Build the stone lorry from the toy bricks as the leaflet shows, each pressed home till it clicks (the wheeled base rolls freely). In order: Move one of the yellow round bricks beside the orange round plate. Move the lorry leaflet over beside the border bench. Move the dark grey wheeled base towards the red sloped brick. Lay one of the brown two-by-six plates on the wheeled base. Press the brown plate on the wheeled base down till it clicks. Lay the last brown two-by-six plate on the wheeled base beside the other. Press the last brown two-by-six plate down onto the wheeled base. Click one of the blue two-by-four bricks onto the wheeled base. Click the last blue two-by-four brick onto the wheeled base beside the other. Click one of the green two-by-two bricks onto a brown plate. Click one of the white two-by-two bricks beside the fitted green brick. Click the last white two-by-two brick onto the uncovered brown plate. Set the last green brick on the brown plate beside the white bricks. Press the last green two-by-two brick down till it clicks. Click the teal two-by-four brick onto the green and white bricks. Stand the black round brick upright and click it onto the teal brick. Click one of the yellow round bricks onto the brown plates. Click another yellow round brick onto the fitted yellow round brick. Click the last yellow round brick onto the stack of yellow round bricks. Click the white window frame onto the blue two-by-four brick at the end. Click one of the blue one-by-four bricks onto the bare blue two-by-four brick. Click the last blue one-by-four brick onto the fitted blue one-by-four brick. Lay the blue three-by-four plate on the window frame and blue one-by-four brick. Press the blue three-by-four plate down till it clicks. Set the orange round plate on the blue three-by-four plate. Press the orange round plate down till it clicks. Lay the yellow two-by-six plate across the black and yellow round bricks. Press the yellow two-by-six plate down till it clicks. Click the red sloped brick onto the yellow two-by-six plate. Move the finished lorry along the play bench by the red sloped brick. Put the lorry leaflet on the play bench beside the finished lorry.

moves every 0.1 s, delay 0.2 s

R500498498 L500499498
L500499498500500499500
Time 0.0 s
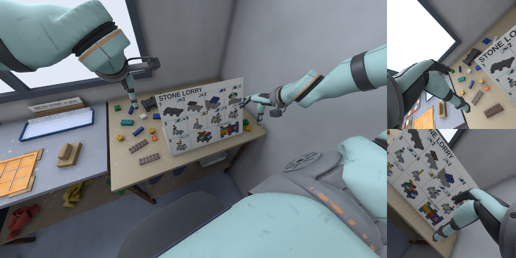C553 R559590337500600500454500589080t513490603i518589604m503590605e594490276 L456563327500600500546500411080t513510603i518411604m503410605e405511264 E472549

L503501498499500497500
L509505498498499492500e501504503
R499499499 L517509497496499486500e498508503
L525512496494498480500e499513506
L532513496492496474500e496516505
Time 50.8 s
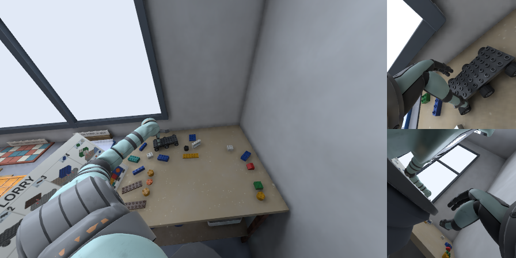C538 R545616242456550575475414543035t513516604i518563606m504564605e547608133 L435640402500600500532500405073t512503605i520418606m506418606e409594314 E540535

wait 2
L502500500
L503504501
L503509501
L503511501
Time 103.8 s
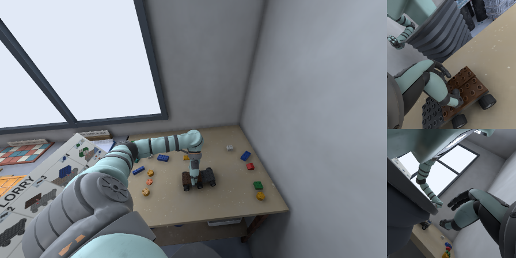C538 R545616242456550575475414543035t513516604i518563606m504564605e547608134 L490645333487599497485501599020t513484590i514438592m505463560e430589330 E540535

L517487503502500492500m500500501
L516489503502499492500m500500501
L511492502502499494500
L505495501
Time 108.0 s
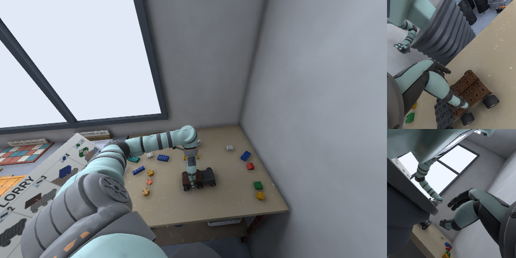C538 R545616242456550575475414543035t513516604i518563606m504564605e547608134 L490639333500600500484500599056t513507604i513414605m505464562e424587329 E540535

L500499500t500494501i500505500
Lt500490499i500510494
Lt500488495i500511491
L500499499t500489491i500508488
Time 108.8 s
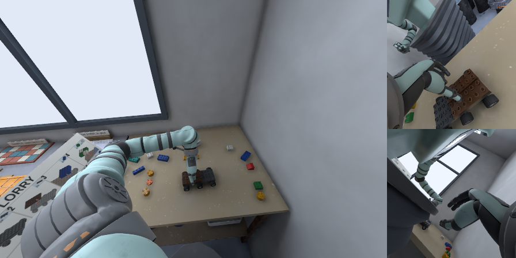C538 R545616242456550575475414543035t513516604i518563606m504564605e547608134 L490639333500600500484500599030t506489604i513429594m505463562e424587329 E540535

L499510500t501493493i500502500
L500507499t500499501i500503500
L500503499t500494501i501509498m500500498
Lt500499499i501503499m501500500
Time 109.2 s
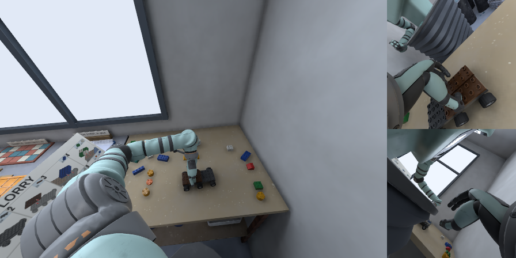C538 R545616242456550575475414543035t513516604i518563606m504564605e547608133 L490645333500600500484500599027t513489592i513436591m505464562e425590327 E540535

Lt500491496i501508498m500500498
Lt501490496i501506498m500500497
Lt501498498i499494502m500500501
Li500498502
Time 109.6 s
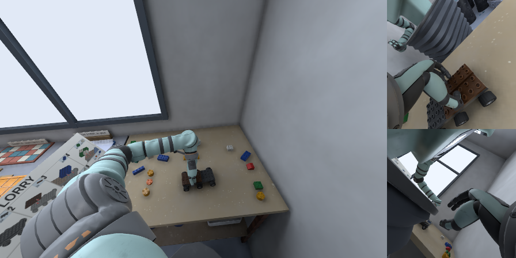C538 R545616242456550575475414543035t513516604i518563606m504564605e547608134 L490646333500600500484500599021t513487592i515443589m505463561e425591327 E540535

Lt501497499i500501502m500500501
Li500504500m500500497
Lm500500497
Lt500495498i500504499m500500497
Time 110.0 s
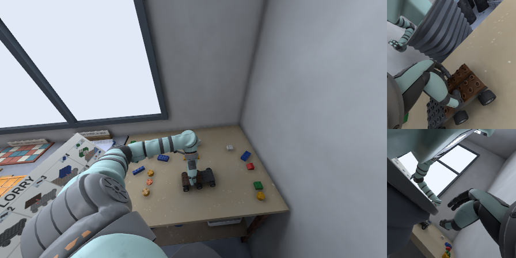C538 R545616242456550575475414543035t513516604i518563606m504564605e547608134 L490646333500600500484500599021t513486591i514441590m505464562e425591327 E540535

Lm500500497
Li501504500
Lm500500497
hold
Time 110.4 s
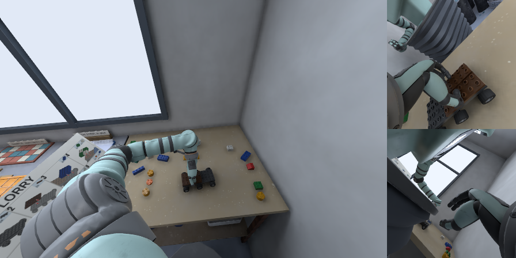C538 R545616242456550575475414543035t513516604i518563606m504564605e547608133 L490645333500600500484500599019t514485591i514442590m505463557e425591327 E540535

Li500505500m500499498
Lt499495498
hold
Lt500495498
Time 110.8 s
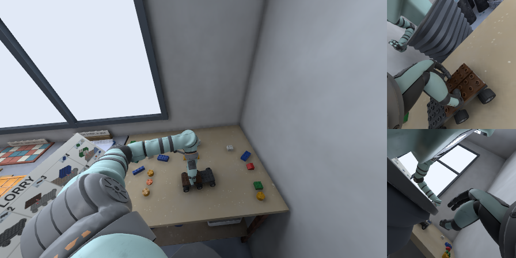C538 R545616242456550575475414543035t513516604i518563606m504564605e547608134 L490645333500600500484500599019t514485592i514442591m505463554e425591327 E540535

Li501505499
hold
hold
hold
hold
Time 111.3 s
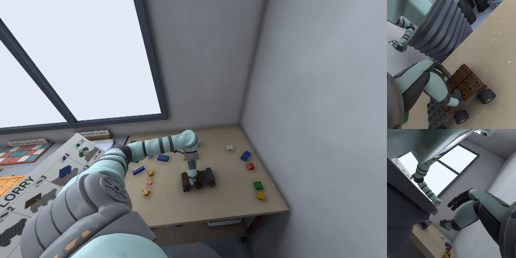C538 R545616242456550575475414543035t513516604i518563606m504564605e547608134 L490645333500600500484500599019t514485592i514443591m505463554e425590327 E540535

hold
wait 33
L500499499
L500497499
L500495499e499502498
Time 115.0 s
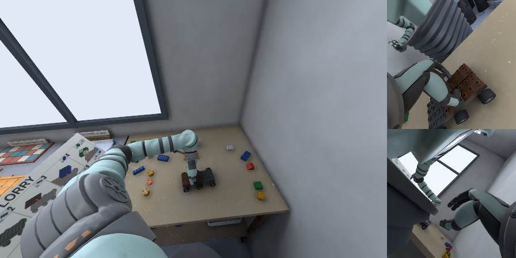C538 R545616242456550575475414543035t513516604i518563606m504564605e547608134 L490645333500600500484500599019t514485592i514443591m505463554e425590327 E540535

L500494499e498501499
Li501506498
Lt500495498
hold
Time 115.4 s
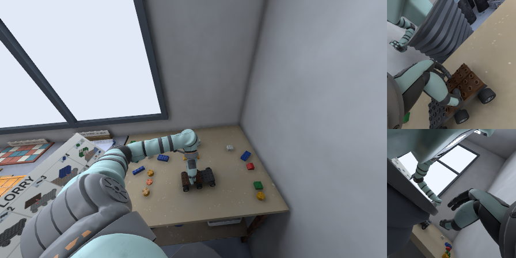C539 R545616242456550575475414543035t513516604i518563606m504564605e547607133 L490644333500600500484500599019t514484592i514442592m505463554e425590327 E540535

hold
hold
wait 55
L500497499
L500496499499500499500
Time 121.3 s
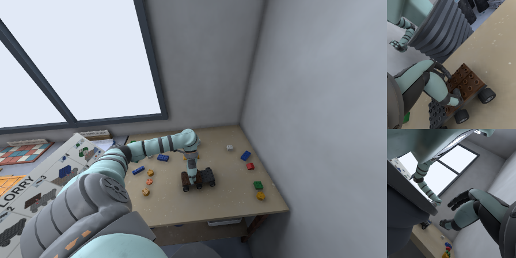C539 R545616242456550575475414543035t513516604i518563606m504564605e547607133 L490644333500600500484500599019t514484592i514442592m505463554e425590327 E540535

L500497498497499498500
L501498497496499497500
hold
Lt500496498i501505499
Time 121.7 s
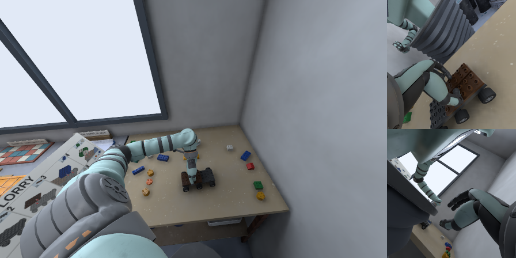C539 R545616242456550575475414543035t513516604i518563606m504564605e547607133 L490643333501600498483502599018t514483592i515443592m505463554e424590327 E540535

Lt500497499i500503500
Lt500500501i499500502m500501508
Lt500497501i500503502
L500499500499500500500t500496501i500504501
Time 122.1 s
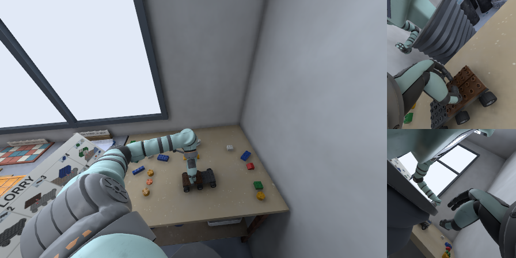C539 R545616242456550575475414543035t513516604i518563606m504564605e547607133 L490643332503600496483505598009t514478590i515449590m505463554e424591327 E540535

Li501505500
L499499500t501495500i501506500
L499498500t500496500
Li500504500
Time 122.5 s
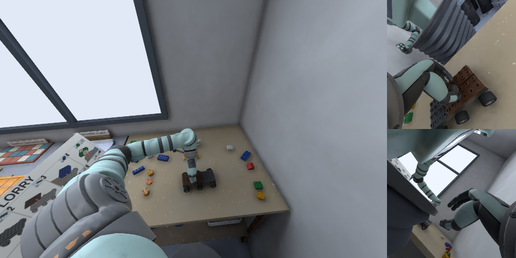C539 R545616242456550575475414543035t513516604i518563606m504564605e547607133 L490643332503600495483506598003t514474591i516453592m505464562e425591327 E540535

L500499499t500496499i500502499
L500500499t500496499
Lt500495500
Lt500496500
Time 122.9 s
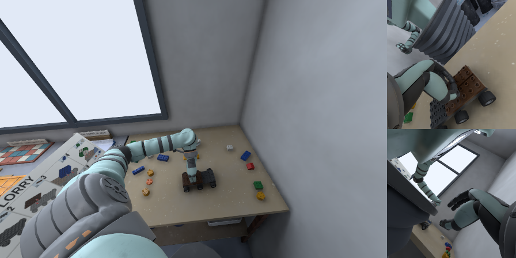C539 R545616242456550575475414543035t513516604i518563606m504564605e547607133 L490643333503600495483506598000t515470590i516457592m505464562e424591327 E540535

Lt500496500i500501500
Lt500500499
Lt501498498i501503498m500500499
Lm500500498
Lt500498499
Lt500503501i500497500
Lt499510501i498487501m500500501
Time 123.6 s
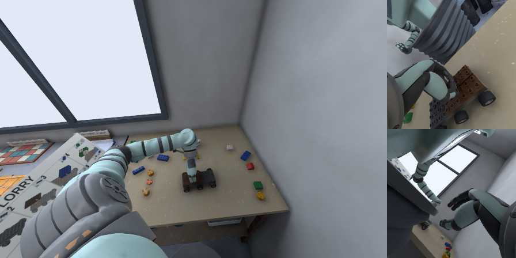C539 R545616242456550575475414543035t513516604i518563606m504564605e547607133 L490644333503600495483506598000t515467590i517458591m505464561e425591327 E540535

Lt499514500i498485500m500500502
Lt499513500i497484500
Lt499510501
Lt500505500
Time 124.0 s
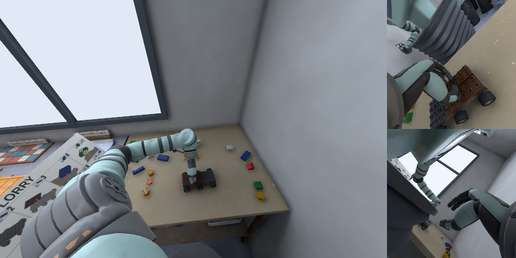C539 R545616242456550575475414543035t513516604i518563606m504564605e547607133 L490644333503600495483506598006t514474591i515447592m505464561e425591327 E540535

hold
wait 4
L500498500
L503495500501500500500
L507493499502500501500
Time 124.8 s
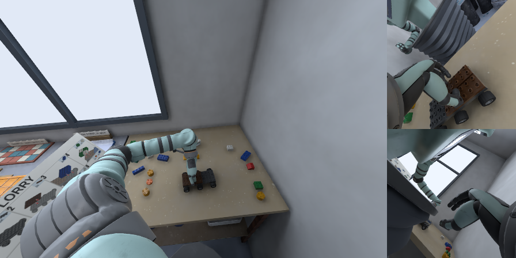C539 R545616242456550575475414543035t513516604i518563606m504564605e547607133 L490644333503600495483506598020t514484590i514438591m505464562e425591327 E540535

L513491499502501501500
L518489499503501501500
L517490499503501502500
L511493499
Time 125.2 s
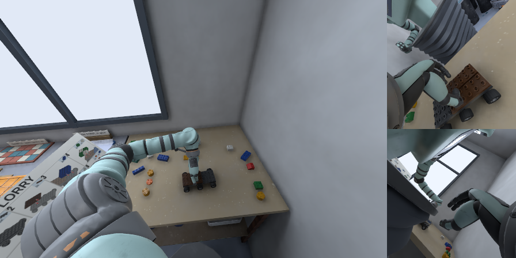C539 R545616242456550575475414543035t513516604i518563606m504564605e547607133 L493641333502600497484503599020t514484590i514438591m505464562e427590328 E540535

L505496499
hold
hold
hold
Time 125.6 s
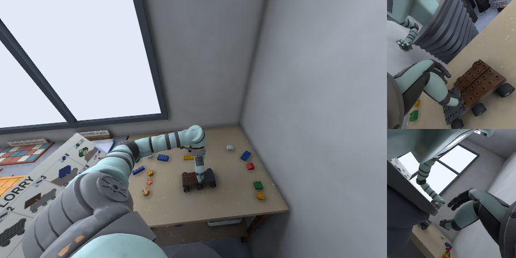C539 R545616242456550575475414543035t513516604i518563606m504564605e547607133 L498639333500600500485500599020t514484590i514438591m505464562e431589331 E540535

Lt511494503i500494502m500500505
Lt531479501i501476507m499491526
Lt541462491i504456500m497455543
Lt532449478i507455491m498418525
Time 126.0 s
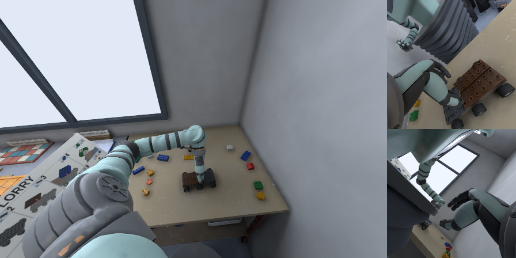C539 R545616242456550575475414543035t513516604i518563606m504564605e547607133 L499639333500600499485501599020t516483591i513436592m505464563e431589331 E540535

Lt507447470i507467484m500417497
Lt493462476i505487491
Lt493482486i503495496m501488492
Lt496499500i499507507m500506504
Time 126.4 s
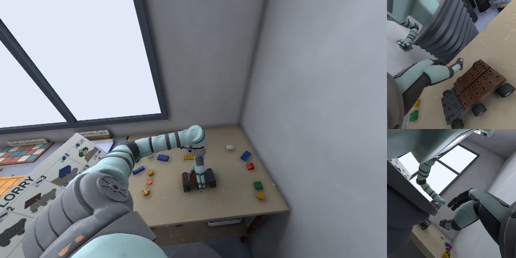C539 R545616242456550575475414543035t513516604i518563606m504564605e547607133 L499639333500600499485501599031t560442580i518391591m503405606e431589331 E540535

Lt495511509i493532520m499537516
Lt488523512i492560522m500573500
Lt479533508i496566512m501576469
Lt472537499i499545502m502550461
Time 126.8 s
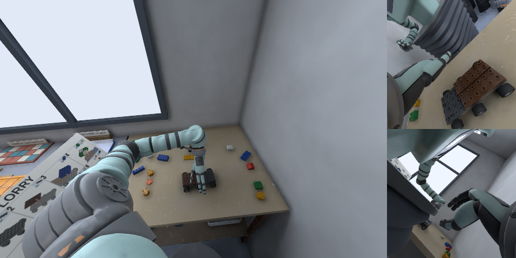C539 R545616242456550575475414543035t513516604i518563606m504564605e547607133 L499639333500600499485501599016t551418566i519392593m504387599e431589331 E540535

Lt479527495i501524497
Lt487515495
Lt494507498m500501495
Lt497502498i500501500m500500496
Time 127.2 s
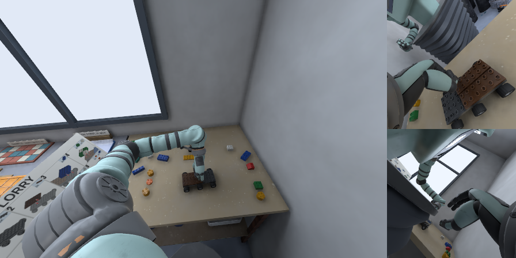C539 R545616242456550575475414543035t513516604i518563606m504564605e547607133 L499639333500600499485501599000t525456572i514455606m505463569e431589331 E540535

L500501499i500501500m500500496
L500504499t499501498i500501500
L500505499
L500505499
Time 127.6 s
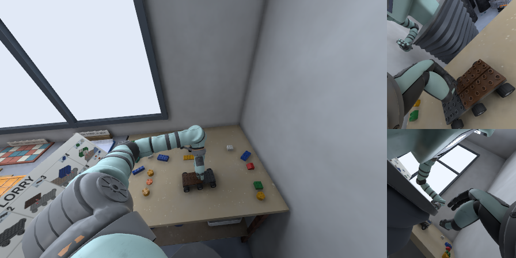C539 R545616242456550575475414543035t513516604i518563606m504564605e547607133 L499639333500600500485501599000t519462569i514458605m505464564e431590331 E540535

L499505500
L499505500
L499507500
L499510501
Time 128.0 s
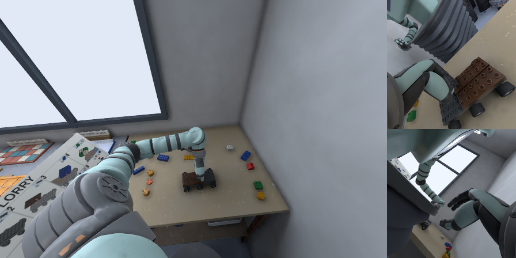C538 R545616242456550575475414543035t513516604i518563606m504564605e547607134 L499642333500600499485501599000t518463567i515460604m505464562e432591330 E540535

L499511501
L498513502i500498501
L498513503i499495502
hold
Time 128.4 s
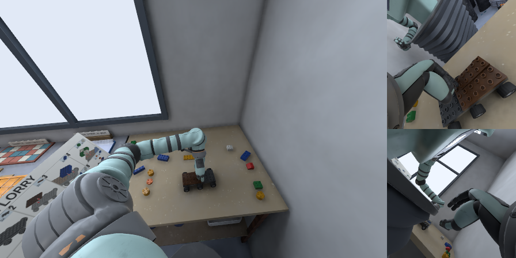C538 R545616242456550575475413543035t513516604i518563606m504564605e547608135 L499643333501600500485501599000t518463568i515463603m505464562e432592331 E540535

L498510504
L498506504i498492503
L498501504
L498496503
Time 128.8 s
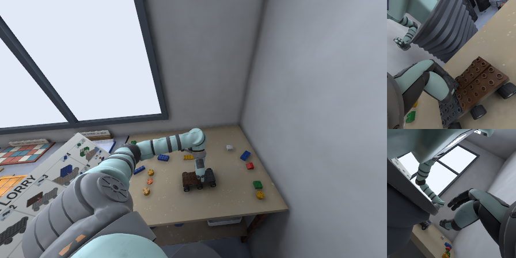C538 R545616243456550575475413543035t513516604i518563606m504564605e547608135 L499643333500600500485500599000t518464568i515464603m505464562e432592331 E540535

L499491501i499495502
L498488499i500498500
L489491496i500502499
L478497495i500503499
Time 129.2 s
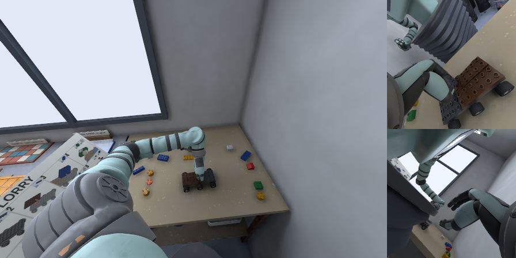C539 R545616242456550575475414543035t513516604i518563606m504564605e547607133 L498641333500600499485501599000t518463568i514457605m505464562e431590330 E540535

L473501495
L474502495e479498490
L485501497
L496500499
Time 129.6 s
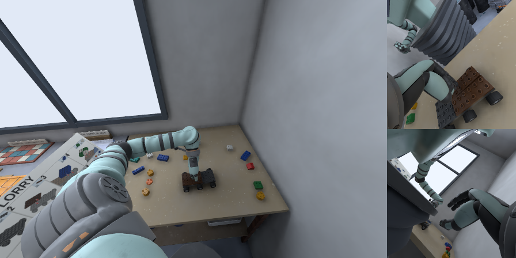C538 R545616242456550575475414543035t513516604i518563606m504564605e547607134 L491639332500600500485500599000t518463568i515461604m505464562e424587329 E540535

L500502499
L500504499
L500505499
L500506499
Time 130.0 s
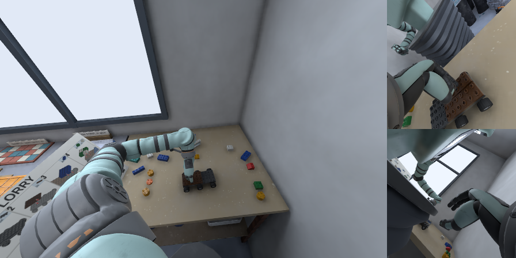C539 R545616242456550575475414543035t513516604i518563606m504564605e547607133 L487641331500600500485500599000t518463568i515461604m505464562e421588327 E540535

L499507500
L499509500i500498501
L499512501
L499513502
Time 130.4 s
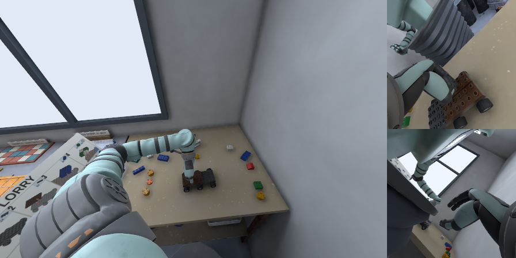C538 R545616242456550575475413543035t513516604i518563606m504564605e547608134 L487642331500600499485501599000t518463568i515463603m505464562e421589327 E540535

L498512503
Li499494502
L498508504i498493503
L498504505500501500500t500499500i498491503
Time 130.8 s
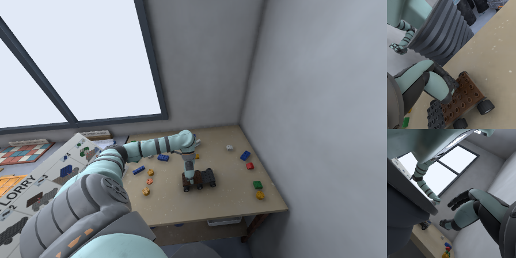C538 R545616243456550575475413543035t513516604i518563606m504564605e547608135 L487643331500600500484500599000t518464568i516466602m505464562e421590328 E540535

L499500504
L499496502i498491503
L500491500i498491503
L500487499i499496501
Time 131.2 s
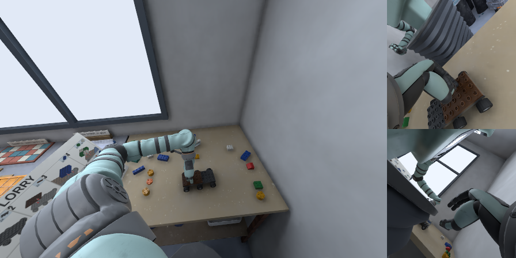C538 R545616242456550575475413543035t513516604i518563606m504564605e547607134 L487642331500600500485500599000t518463568i515462604m505464562e421589327 E540535

L500490499i500503499
L500495499i501505499
hold
hold
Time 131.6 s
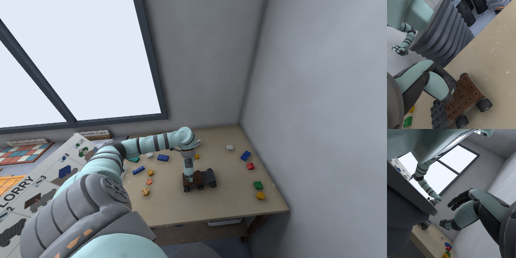C539 R545616242456550575475414543035t513516604i518563606m504564605e547607133 L487639331500600500485500599000t518463568i514457605m505464562e421586327 E540535

L500493499
L500487499
L500484499
L500485500
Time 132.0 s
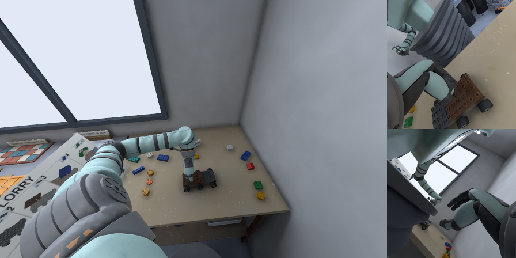C539 R545616242456550575475414543035t513516604i518563606m504564605e547607133 L487638331500600500485500599000t518463568i515460605m505464562e420585327 E540535

L500491499
hold
hold
hold
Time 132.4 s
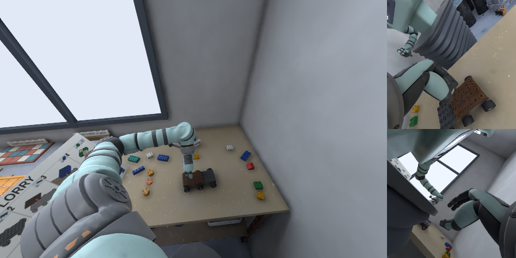C538 R545616242456550575475414543035t513516604i518563606m504564605e547607133 L487633331500600500485500599000t518463568i515459605m505464562e420582329 E540535

Lt500500502i500498501m500500501
Lt499502515i499486503m500499510
Lt497516532i501471503m499492527
Lt496536534i502459500m499468539
Lt496544521i504463497m500450532
Lt498532506i505476496m501461516
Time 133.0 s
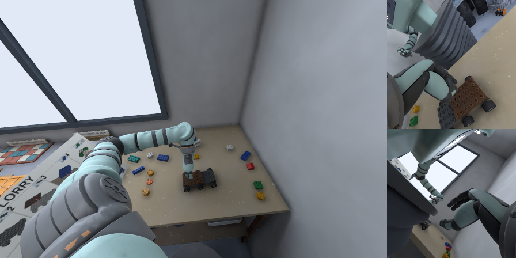C539 R545616242456550575475414543035t513516604i518563606m504564605e547607133 L487633331500600500485500599000t517465583i514448607m505463574e420582329 E540535

Lt499517499i504489497m501476502
Lt500508498m501489499
Lt500504499
L499498500500499500500t500495501i500502501m500503500
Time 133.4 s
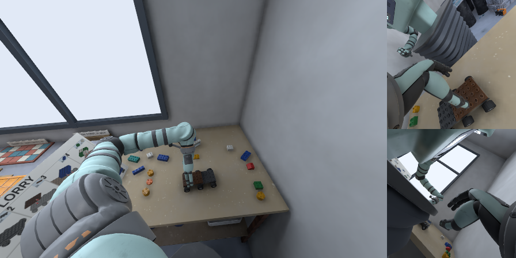C539 R545616242456550575475414543035t513516604i518563606m504564605e547607133 L487633331500600500485500599079t513506604i519412605m505417606e420582329 E540535

L496499504500496500500i500505501m500505500
L491500508500493500500m500505500
L482500517500486500500m500501500
L473501526501478500500t500492501i500502501m500503500e477494486
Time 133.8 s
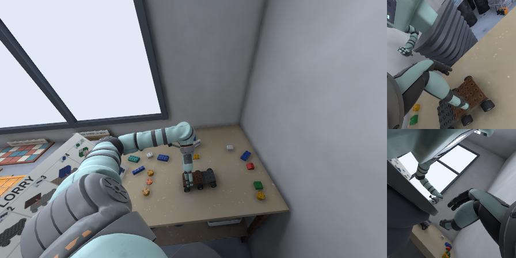C539 R545616242456550575475414543035t513516604i518563606m504564605e547607133 L486632331500600500484500599080t513507604i520412605m505414605e419582328 E540535

L467503532501474500500t500499500i500501500m500501500
L464504534500471500500t500495501i500504501m500504501
L463506536500470500500t500503499i500499499m500499500
L463508536501470500500i500500499m500499500
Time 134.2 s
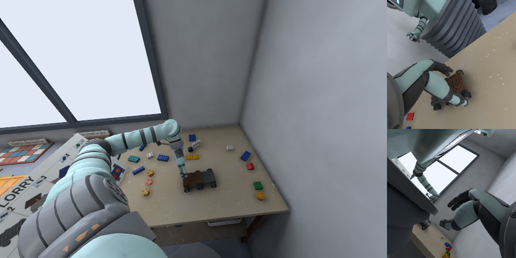C538 R545616242456550575475414543035t513516604i518563606m504564605e547608134 L477634341500600500459500591071t513501605i520416606m505418605e410579323 E540535

L464511536501471501500
L465512535500471501500
L467512533500473501500
L471512529501476501500
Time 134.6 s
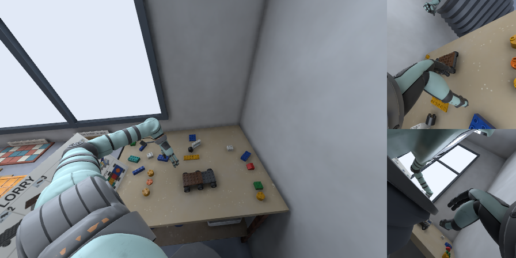C538 R545616242456550575475414543035t513516604i518563606m504564605e548608134 L459639359500600500420500560072t513502605i520418605m505418605e403578318 E540535

L479509521501482500500
L487505512501489500500
L495501506501495501500
L499499501501498501500
